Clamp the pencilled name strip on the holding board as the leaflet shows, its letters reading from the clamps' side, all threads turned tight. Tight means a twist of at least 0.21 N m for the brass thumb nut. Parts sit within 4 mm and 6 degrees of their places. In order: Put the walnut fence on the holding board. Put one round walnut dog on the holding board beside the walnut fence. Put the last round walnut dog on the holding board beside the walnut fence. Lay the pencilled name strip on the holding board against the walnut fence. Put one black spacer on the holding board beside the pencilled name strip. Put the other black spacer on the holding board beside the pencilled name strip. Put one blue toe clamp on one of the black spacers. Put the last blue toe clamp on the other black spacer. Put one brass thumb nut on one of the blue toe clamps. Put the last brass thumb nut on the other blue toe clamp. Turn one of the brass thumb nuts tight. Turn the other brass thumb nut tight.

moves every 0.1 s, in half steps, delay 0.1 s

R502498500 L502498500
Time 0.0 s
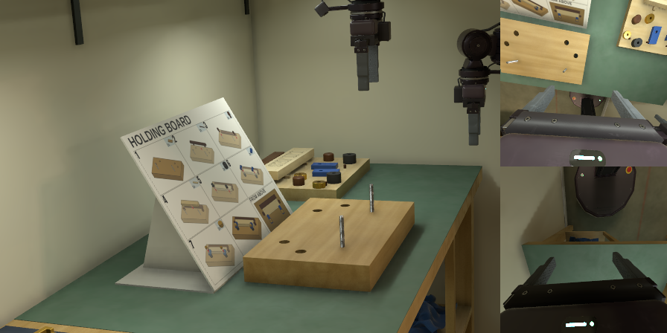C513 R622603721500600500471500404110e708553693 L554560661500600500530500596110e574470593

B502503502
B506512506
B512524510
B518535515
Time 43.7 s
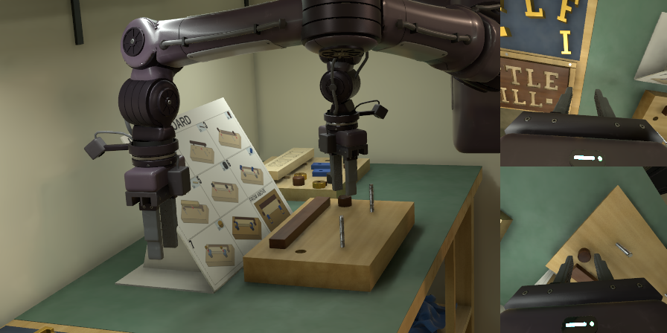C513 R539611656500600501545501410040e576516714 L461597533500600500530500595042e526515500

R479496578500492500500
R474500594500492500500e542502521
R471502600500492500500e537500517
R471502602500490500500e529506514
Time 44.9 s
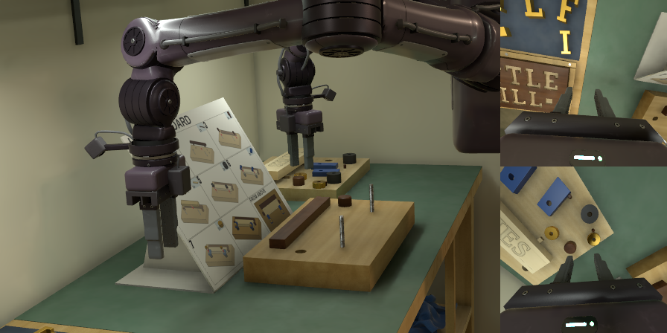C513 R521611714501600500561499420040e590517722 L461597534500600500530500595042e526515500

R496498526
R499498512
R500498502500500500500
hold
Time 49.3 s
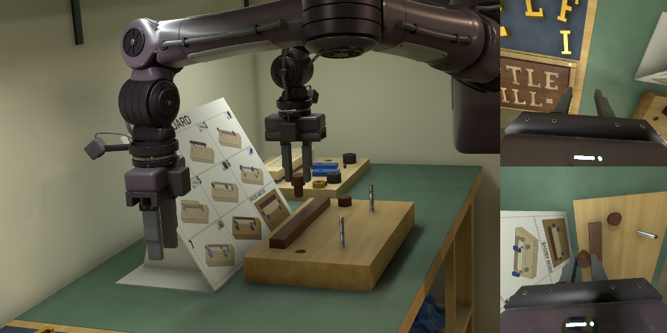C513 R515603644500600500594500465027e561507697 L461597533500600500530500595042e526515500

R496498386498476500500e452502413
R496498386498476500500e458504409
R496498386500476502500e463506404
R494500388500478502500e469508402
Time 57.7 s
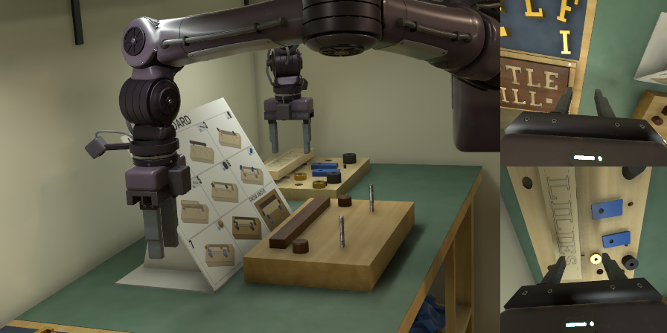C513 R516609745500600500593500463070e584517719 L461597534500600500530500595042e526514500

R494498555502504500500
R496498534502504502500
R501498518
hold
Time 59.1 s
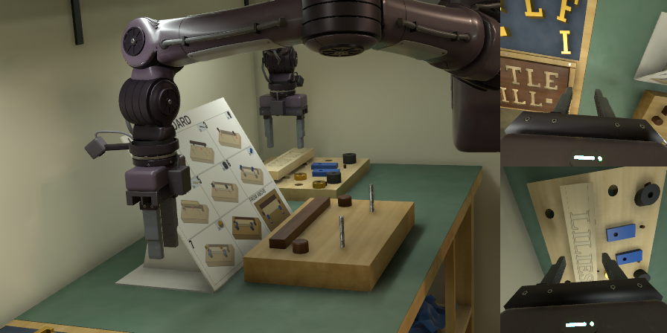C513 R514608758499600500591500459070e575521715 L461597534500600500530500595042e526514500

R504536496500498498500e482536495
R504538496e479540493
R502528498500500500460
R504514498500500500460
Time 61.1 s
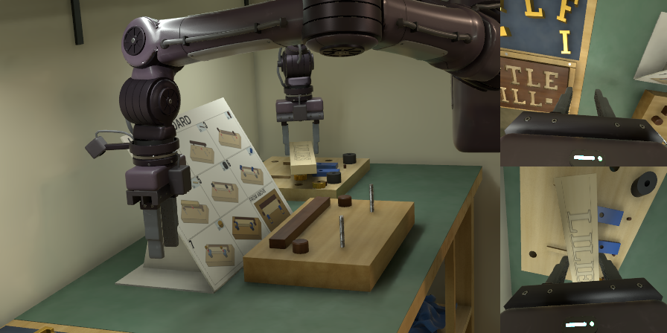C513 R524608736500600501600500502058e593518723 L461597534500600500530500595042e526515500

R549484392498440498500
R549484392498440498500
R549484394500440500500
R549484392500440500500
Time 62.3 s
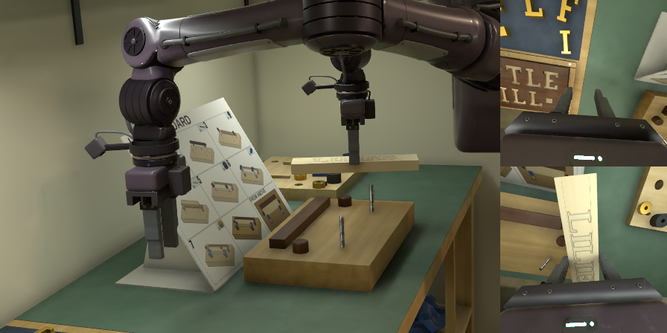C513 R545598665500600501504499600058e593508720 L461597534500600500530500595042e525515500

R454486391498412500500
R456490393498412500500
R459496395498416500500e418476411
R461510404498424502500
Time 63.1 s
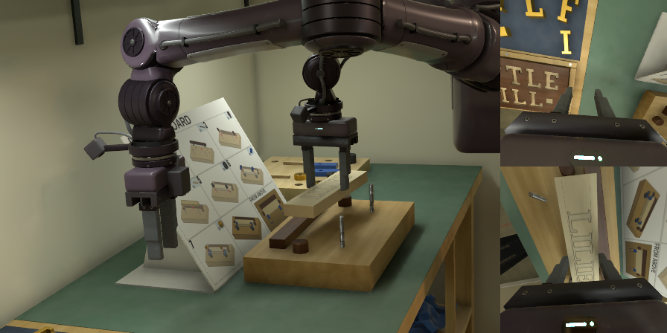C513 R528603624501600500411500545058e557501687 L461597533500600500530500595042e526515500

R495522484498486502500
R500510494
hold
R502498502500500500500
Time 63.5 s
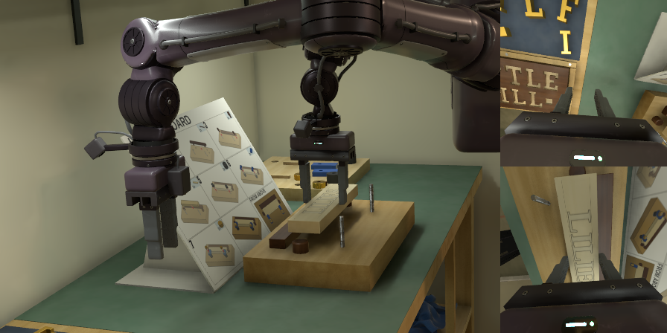C513 R526607621500600500407500537058e553505683 L461597534500600500530500595042e526514500

hold
hold
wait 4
R502500502
R500504504
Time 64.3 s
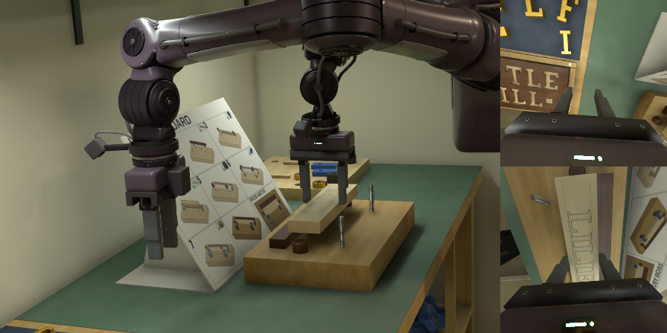C513 R526607621500600500407500537058e553505683 L461597534500600500530500595042e525514500

R502508504
R502508502
R502508502
R502510502
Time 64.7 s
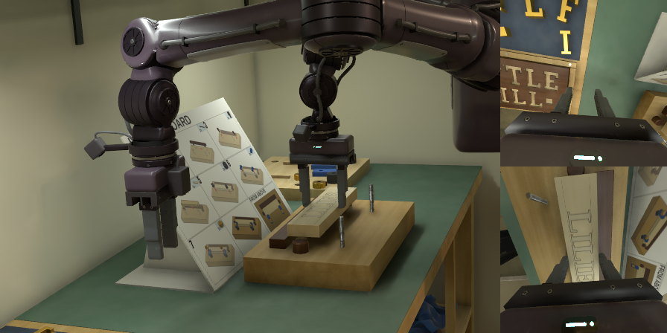C513 R526609622500600500407500537058e553506683 L461597534500600500530500595042e525514500

R504516500
R504520500
R502516502
R502510502
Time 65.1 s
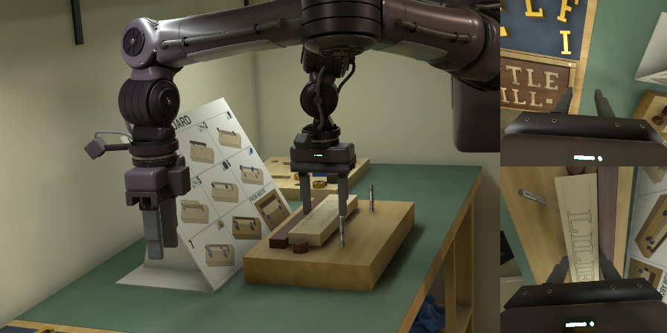C513 R526613622500600500407500537058e552508682 L461597533500600500530500595042e525514500

R502504502
hold
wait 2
R504502502500500500511
hold
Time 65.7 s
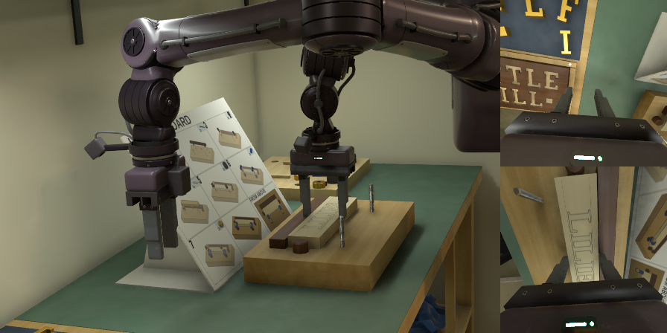C513 R526614622500600500407500537058e551509682 L461597533500600500530500595042e525514500

hold
hold
R502502502
hold
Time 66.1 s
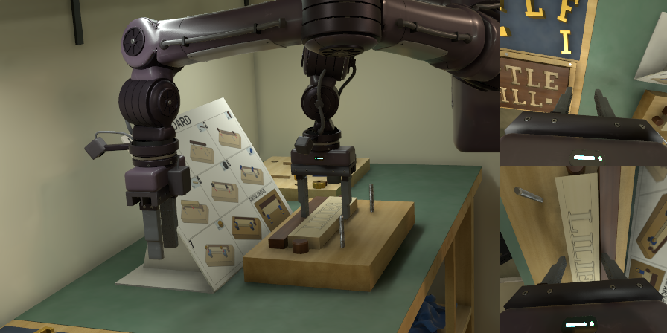C513 R526614622500600500407500537069e551509682 L461597533500600500530500595042e525514500

R502496502500500498500
R502484502
R502474506500500500478
R507472518500502500500
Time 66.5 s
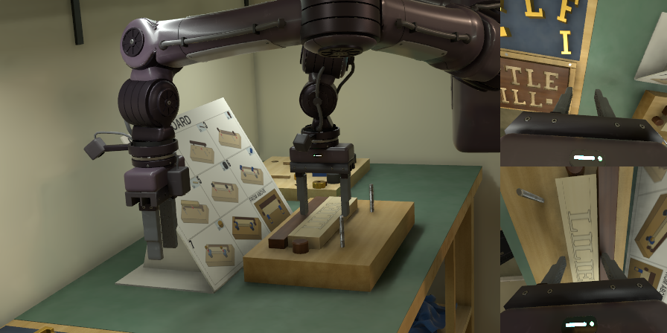C513 R526612622500600500407500537069e551508682 L461597534500600500530500595042e525514500

R513478541500508500500
R517490569500512500500
R520498593500514500500
R523500607500516500500e562494578
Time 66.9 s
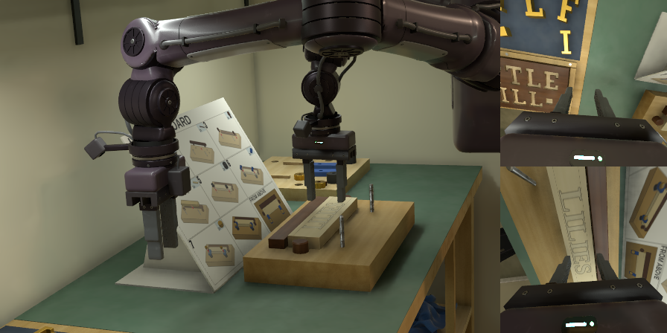C513 R528609633500600500410500543047e557506690 L461597533500600500530500595042e525514500

R524498613500518500500
R526498610500520500500
R526500610500518500500
R526500610502518500500
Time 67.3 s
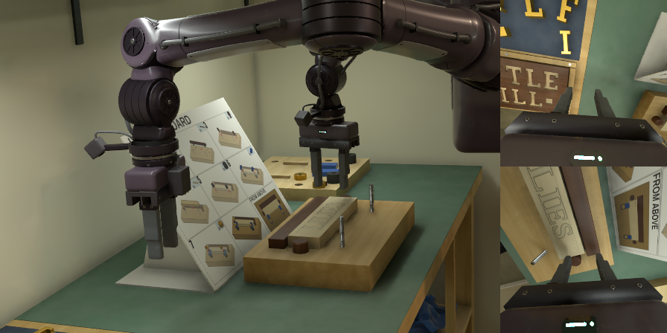C513 R533609658500600500417500555047e572506708 L461597534500600500530500595042e526515500

R524500611502518500500e580510549
R524500613500518500500e581522544
R524500613500518500500e581540542
R526502612502518500500e576536533
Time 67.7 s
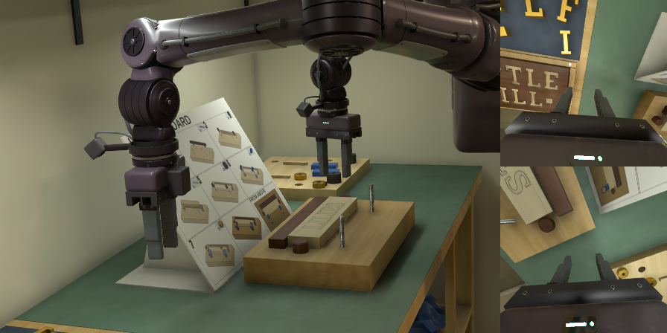C513 R538609682500600500425500566047e591509720 L461597534500600500530500595042e526515500

R526502612502520500500e568528521
R524498611502520500500e561524516
R526500610502518500500e553522510
R524500611500518500500e545522507
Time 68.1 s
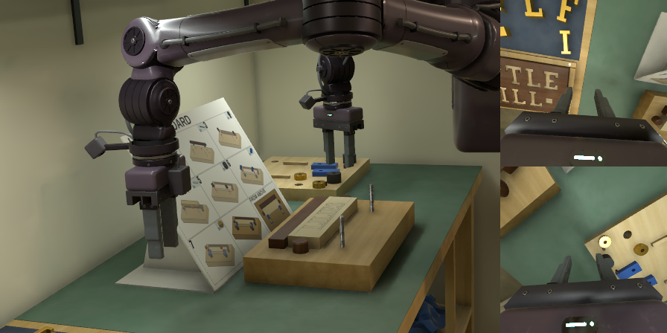C513 R543609707500600500436500576047e609517726 L461597534500600500530500595042e525515500

R524500611500518500500e532518504
R524500611502518500500e522516502
R524500611502518500500e516520503
R524500609502518500500e506514502
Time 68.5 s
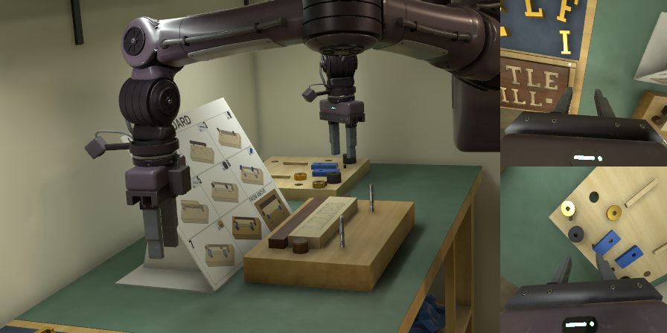C513 R547610732500600500447500585047e618522728 L461597534500600500530500595042e525514500

R523500607502518500500e494502500
R521498605502518500500e482492499
R521498595502516500500
R515496579502514500500
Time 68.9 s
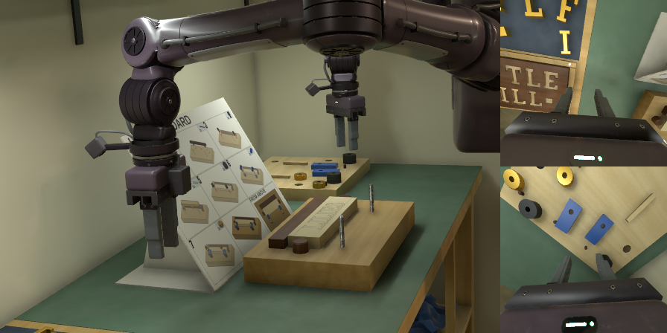C513 R552610756500600500459500591047e619524728 L461597534500600500530500595042e525515500

R512498557502510500500e474504502
R509498537502506500500e480506501
R509500521e484500499
hold
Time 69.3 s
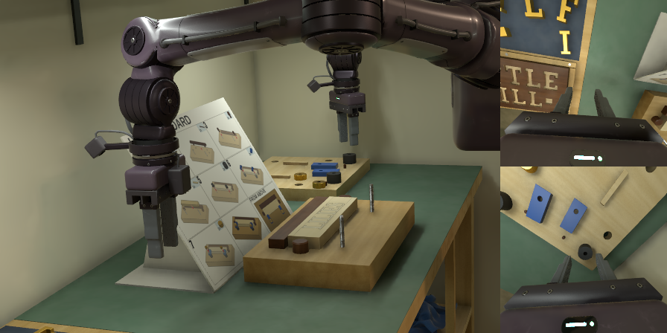C513 R555610767501600500465500594047e615524728 L461597534500600500530500595042e525514500

hold
hold
hold
R502512498500502502500
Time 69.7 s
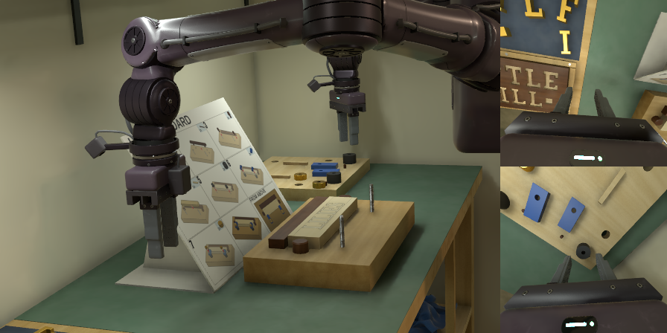C513 R555610768500600500465500594047e614524728 L461597534500600500530500595042e526515500

R502526498
R502534496
R502536496
R502530498
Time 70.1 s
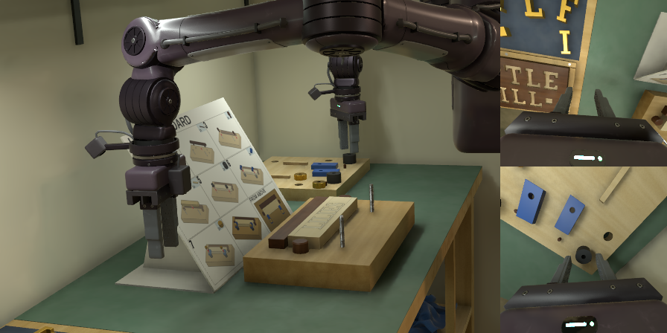C513 R555616768500600500466500594047e614525728 L461597534500600500530500595042e525515500

R502518498500500500460
R502506498500500500460
R502500498500500500460
hold
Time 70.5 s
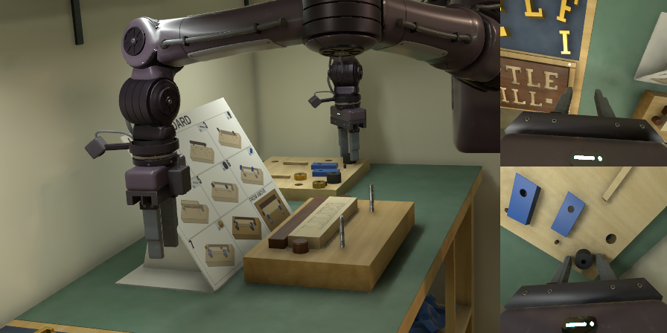C513 R555620768500600500466500594047e613527728 L461597534500600500530500595042e525515500

hold
R502498498500500500461
hold
hold
hold
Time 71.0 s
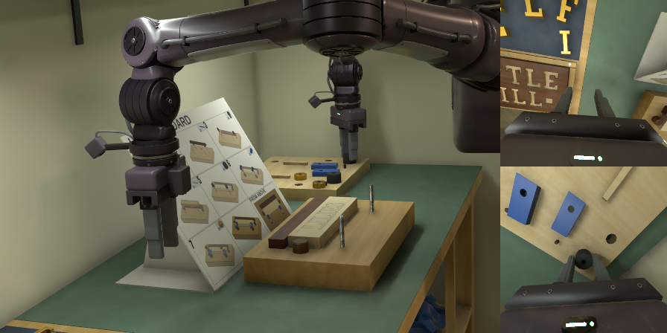C513 R555620768500600500466500594033e613526728 L461597534500600500530500595042e525515500

R502494498
R502488498
R502482498
R502478496
R501470488
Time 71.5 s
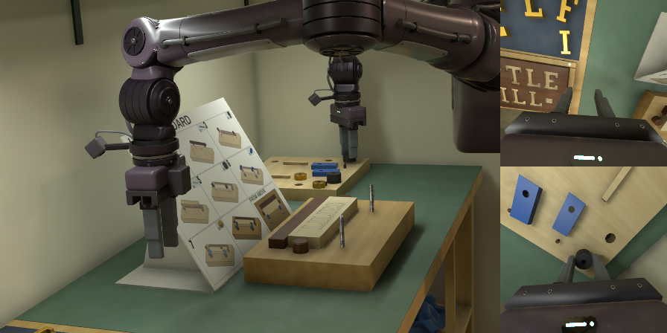C513 R555618768500600500466500594033e613526728 L461597534500600500530500595042e525515500

R502468472
R500474442500502500500
R498480412
R499484394500502500500
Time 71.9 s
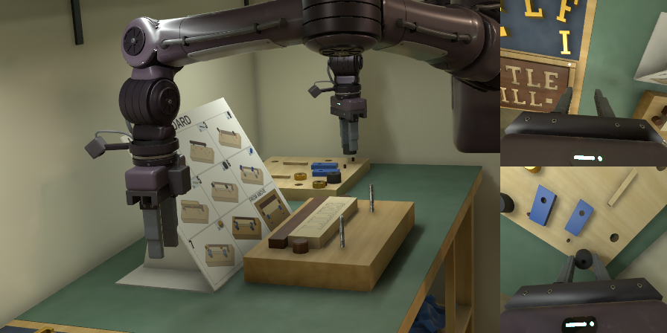C513 R554613761500600500466500594033e618526728 L461597534500600500530500595042e525515500

R498484384
R496484382498504500500
R496482382e502488498
R498484382e488480499
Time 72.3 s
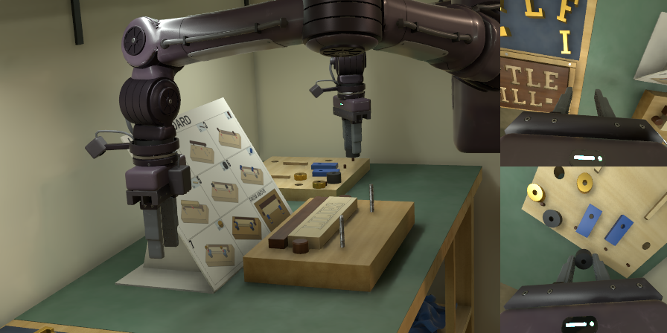C513 R553609737500600501468499595033e625529728 L461597534500600500530500595042e525515500

R496484382500502500500e482480501
R498486382498504498500e470478502
R498482382498504500500e458472499
R498484382e450464497
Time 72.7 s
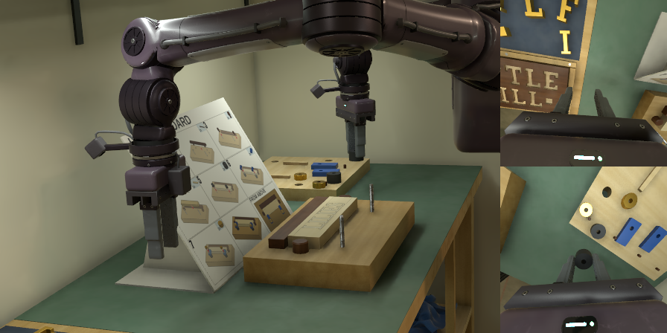C513 R553606711500600501470499595033e623525728 L461597534500600500530500595042e525515500

R496484382498502500500
R496484380498504500500
R498484382
R498484382498502498500
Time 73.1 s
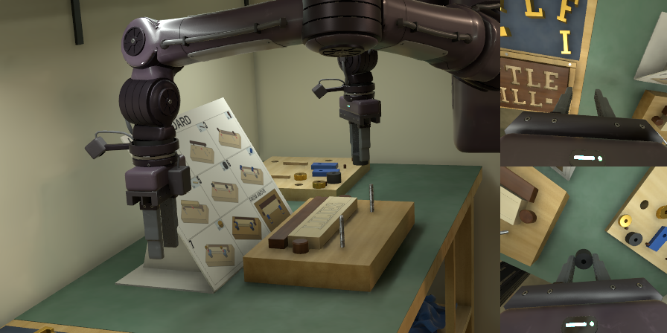C513 R552602686499600501472499596033e610517726 L461597534500600500530500595042e525515500

R496484382498502498500e397452461
R496486382498504500500e396454451
R496486388e402464445
R499492402e414476444
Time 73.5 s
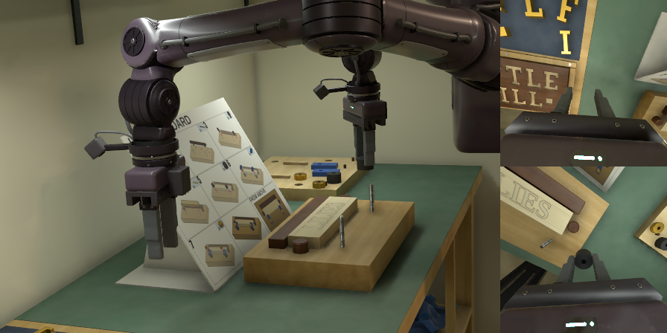C513 R551599660500600501475499597033e589507718 L461597534500600500530500595042e525515500

R500500420498502498500e428486449
R500506444
R500508468
R501506486
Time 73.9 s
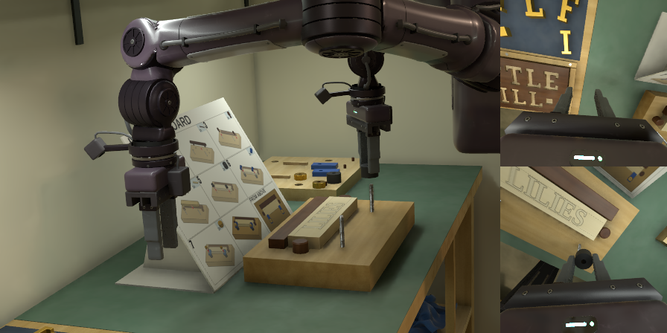C513 R550599642501600501476499597033e573503707 L461597533500600500530500595042e525515500

hold
hold
hold
hold
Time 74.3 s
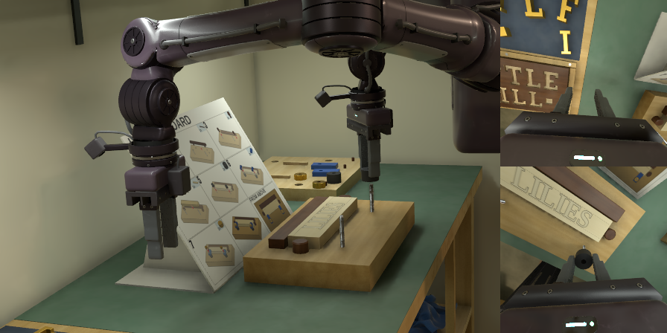C513 R550600641500600500476500597033e572503706 L461597534500600500530500595042e525515500

hold
R502498504
hold
R502500504
hold
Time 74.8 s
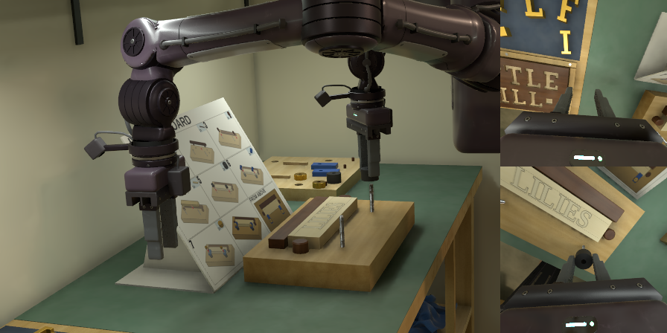C513 R550600641500600500476500597033e572503706 L461597534500600500530500595042e525515500

hold
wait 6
R504502502500500502500
R506504502
R506508500
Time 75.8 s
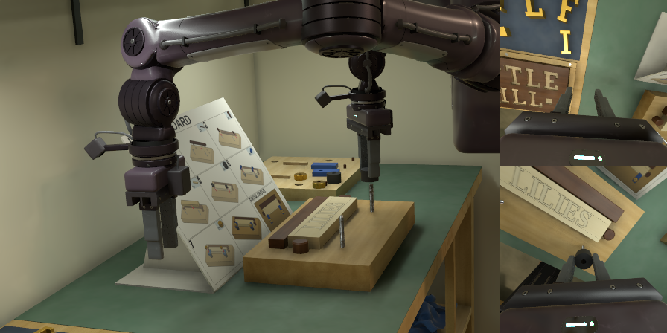C513 R550600641500600500476500597033e572503706 L461597533500600500530500595042e525515500

R504510500
R502510502
R502514502
R504526500
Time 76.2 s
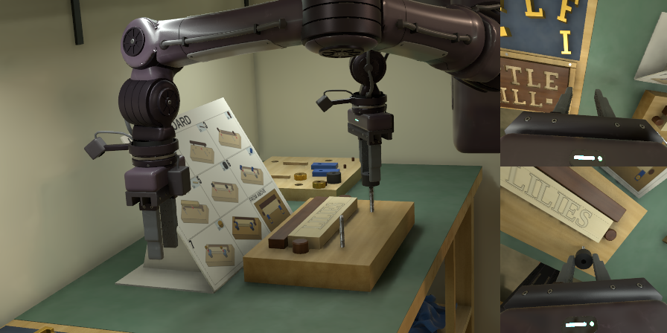C513 R550603641500600500476500597033e571505706 L461597533500600500530500595042e525515500

R504536500
R502538502
R502534502
R504530502
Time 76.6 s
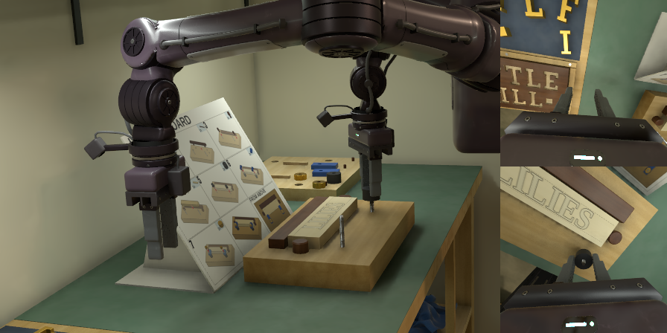C513 R551610641500600500476500597033e568509705 L461597533500600500530500595042e525515500

R504526502
R502520500
R502512500
R502506502
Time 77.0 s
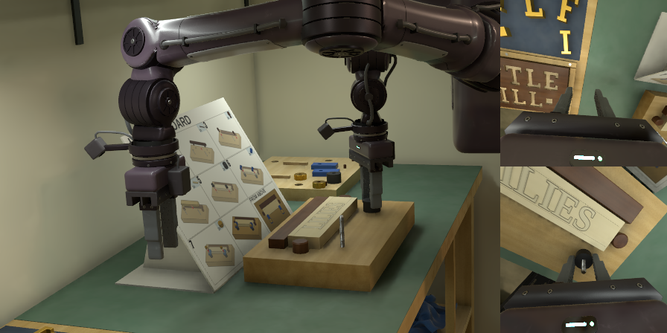C513 R551616641500600500476500597033e565513705 L461597534500600500530500595042e525515500

hold
hold
R502500502
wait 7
R502500502500500500513
hold
hold
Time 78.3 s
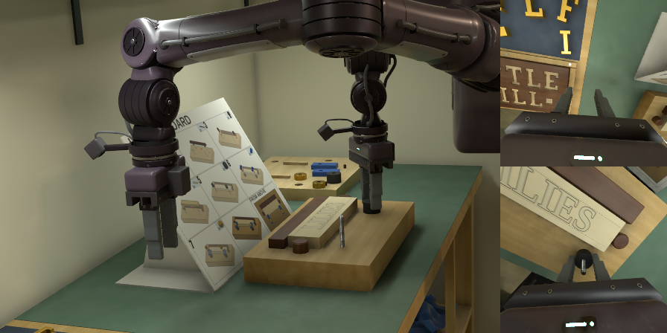C513 R551616641500600500476500597033e565513705 L461597533500600500530500595042e525515500

hold
R504496500
R504490500
R502482500
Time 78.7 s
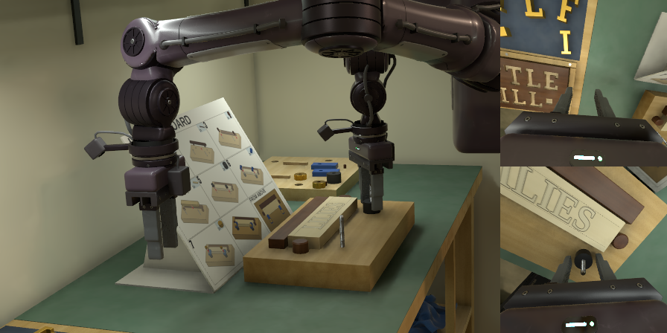C513 R551616641500600500476500597046e565513705 L461597534500600500530500595042e525515500

R502472502
R504462502
R504454502
R500450506
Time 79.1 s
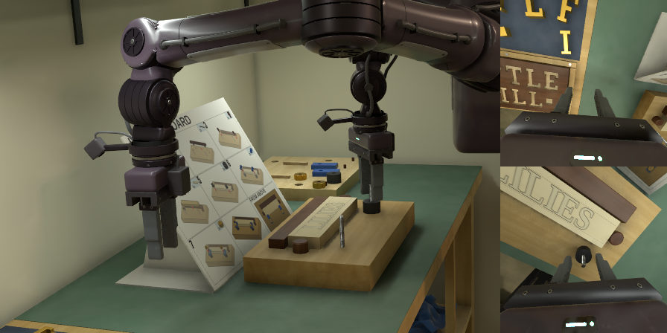C513 R551610641500600500476500597046e568510706 L461597534500600500530500595042e525515500

R498458532
R496472562
R492490591e578506553
R489504609e584518552
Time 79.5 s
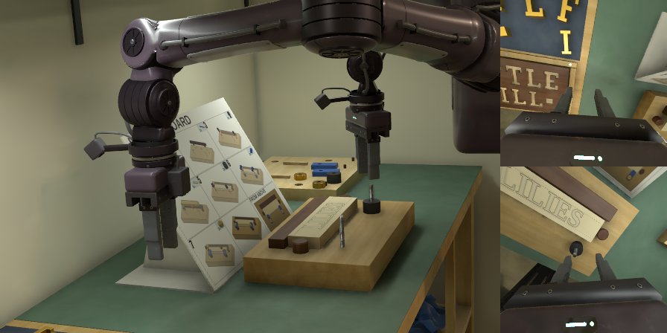C513 R550601648500600500476500597046e577507712 L461597533500600500530500595042e525515500

R488512613e581528546
R488514611e573530537
R488516611e564528528
R488516613e558526522
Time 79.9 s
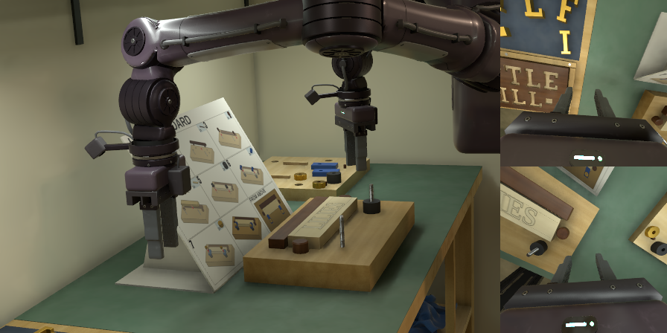C513 R546603672500600499476501597046e596512722 L461597534500600500530500595042e525515500

R488516613e547524515
R488514613e537520509
R488514611e524518506
R489514605e516512505
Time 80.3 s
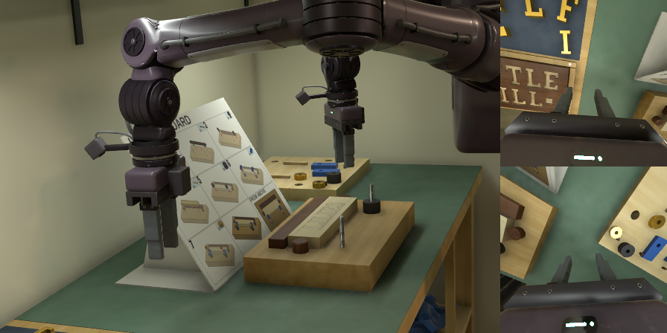C513 R543607697500600499476501597046e608518726 L461597534500600500530500595042e525515500

R492512589e506506502
R493508569
R493504549
R498504530
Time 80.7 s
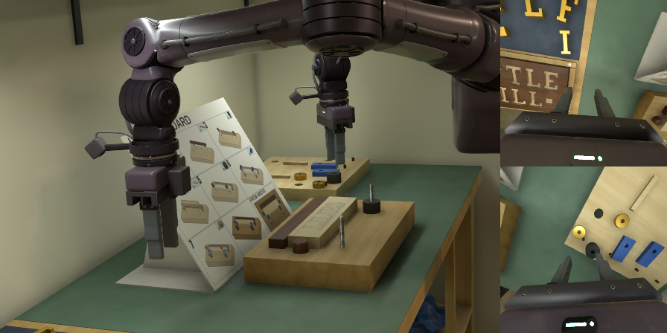C513 R541610717500600499476501597046e611520727 L461597534500600500530500595042e525515500

R501502512
hold
hold
R500498500
